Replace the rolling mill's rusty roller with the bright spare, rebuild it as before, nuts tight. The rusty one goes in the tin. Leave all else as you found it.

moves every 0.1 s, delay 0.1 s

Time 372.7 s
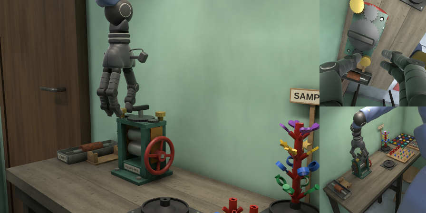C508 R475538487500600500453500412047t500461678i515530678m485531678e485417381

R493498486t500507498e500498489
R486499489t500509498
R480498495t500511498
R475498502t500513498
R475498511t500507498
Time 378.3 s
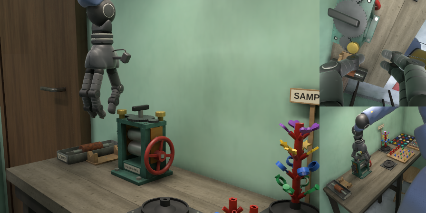C508 R463539487501600499452500412039t500468676i515530678m485531678e483416382

R517498505
R518498499e503502496
R518499495e503501493
R517500489t500504499e505501489
R514500488t500506499
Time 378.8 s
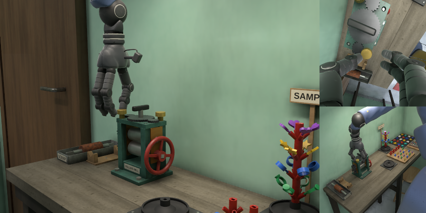C508 R471539491500600500453500412044t500463677i515530678m485531678e484417384

R510499493t500508499
R505498503499496500500t500502499i500495500m500494500
R496499516497483501500t500498500
R489501522495471501500i500495500
R490501516496466500500t500505499i500499499m500499499e478490528
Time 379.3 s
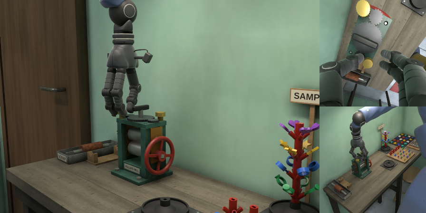C508 R476539490499600498462498407038t500466677i515527678m485527678e483417385

R496500506499470499500t500501500i500499500m500499500e484490511
R499498499501482500500t500509500i500492500m500491500
Rt500511500i500489500m500490500
Rt500512500i500491500m500495500
Rt500508500i500499500m500499500
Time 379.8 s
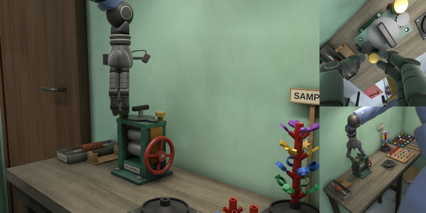C508 R474539494500600495503495400023t500474677i515520678m485519678e476413391

Rt500504498i500496498m500495498
Rt500509494i500489495m500488495
Rt500514493i500484494m500484494
R498499501
Rt500515494i500485495m500485495
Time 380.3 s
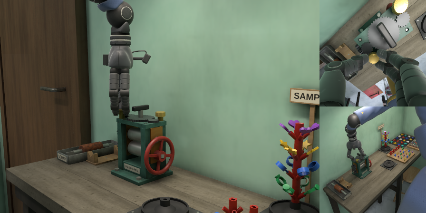C508 R474539494500600495503495400014t500480675i515518677m485516677e476413391

Rm500486495
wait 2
R499498502500516499500t500518492i500482493m500484493
R500498501500533500500t500527487i500475489m500477490
R500498501500539500500t500528486i500474488m500476489e518514496
R500498500500540500500i500474488m500476489
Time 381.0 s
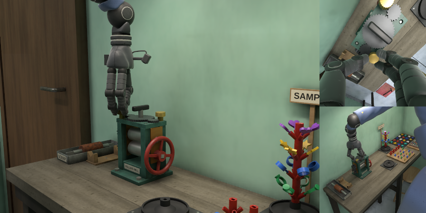C508 R474540494498600495466494406013t500481675i515517677m485515677e481417391

R500498500500540500500m500476489
R501498500500540500500t500528485e517515494
R500498500500540500500
R498499500500485500500
hold
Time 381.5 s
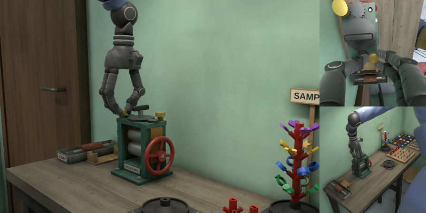C508 R474540494496600497420495440012t500481675i515517677m485514677e488423389

hold
hold
hold
R501498500500507500500
R502498500501515500500
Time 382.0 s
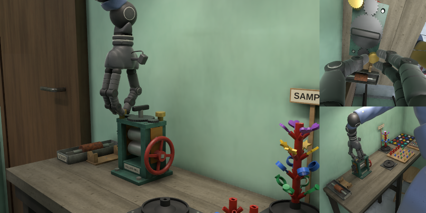C508 R474540494497600495437494422012t500480675i515517677m485513677e486421390

R502498499501518500500e507506495
R502498499500519500500
R501498499500520499500
R501497499500519499500
R501498499500513500500
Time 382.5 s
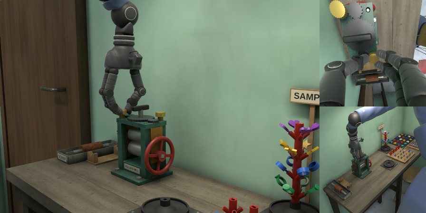C508 R474540494496600497415495447012t500481675i515516677m485515677e489424388

hold
Rt500528487m500473488
hold
R499499500500500500500
hold
hold
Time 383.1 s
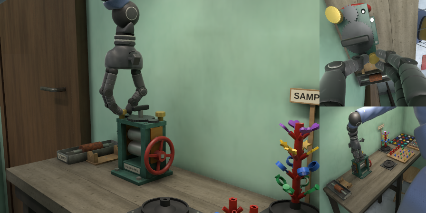C508 R475540494495600498412494453012t500481675i515516677m485516678e491425387

hold
R498499500500500500500
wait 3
Rt500526487i500477489m500474488
Rt500513495i500489496m500487495
Rt500499500i500500501m500500501
Rt500499500i500502500m500502500
Rt500498500i500503500m500503500
Rt500497499i500504499m500503499
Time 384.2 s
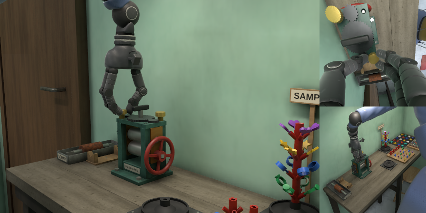C508 R475539493495600498412494452017t500478675i515517678m485518678e491425387

R499499501t500498500m500503500
Rt500498500m500502500
Rt500501500i500501500
Rt500502500
hold
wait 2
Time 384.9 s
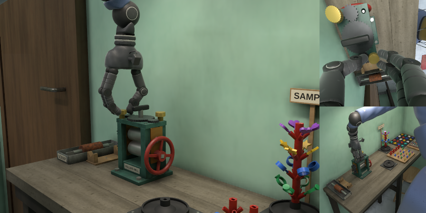C508 R475540494495600498412494453021t500477675i515521677m485521678e491425387

R498484500500502499500
R498470499t500497500i500505500m500505500
R492468494t500487501i500514501m500515500
R486474490500500499500t500482501i500518501m500518500
R481480487t500485501m500514500e491487488
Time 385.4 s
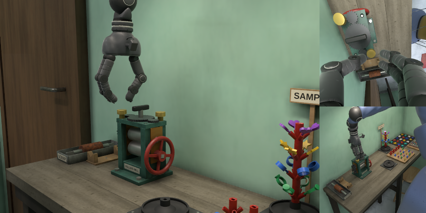C508 R473529492495600499411495454037t500470676i515529678m485530678e488421384

R479483486500500499500i500508500e492488487
R478486485500500499500
R478486484500500499500i500502500
R477485484500500499500t500499500
R478485485500500499500
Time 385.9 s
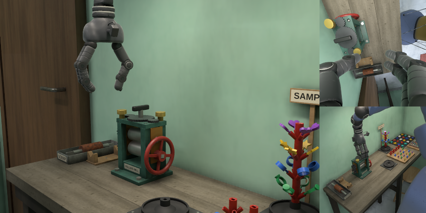C508 R462521483498600499411498454059t500459676i515540678m485540678e484415376

R478485485
R478486485500500499500e493492487
R477486485e492492486
R479486486
R487491492500500500500
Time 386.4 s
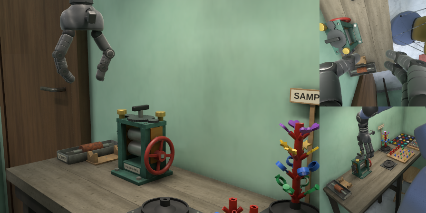C508 R451513475500600500411500454059t500458676i515540678m485540678e480410368

R495496498
hold
hold
hold
hold
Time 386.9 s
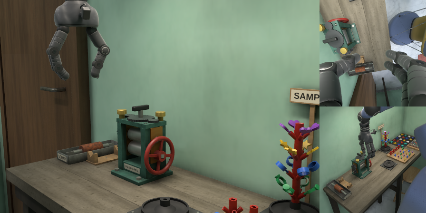C508 R449512474500600500411500454059t500458676i515540678m485540678e479409366

hold
hold
hold
hold
hold
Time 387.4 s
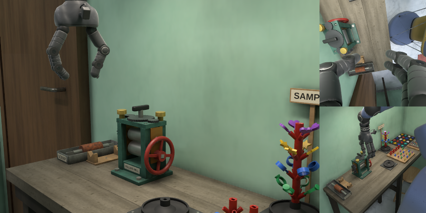C508 R449512473500600500411500454059t500458676i515540678m485540678e479409366

hold
hold
hold
hold
hold
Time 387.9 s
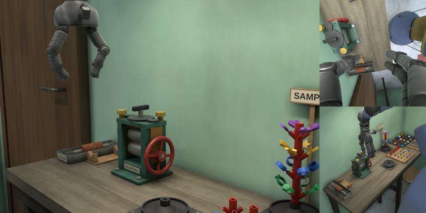C508 R449512473500600500411500454059t500458676i515540678m485540678e479409366

done
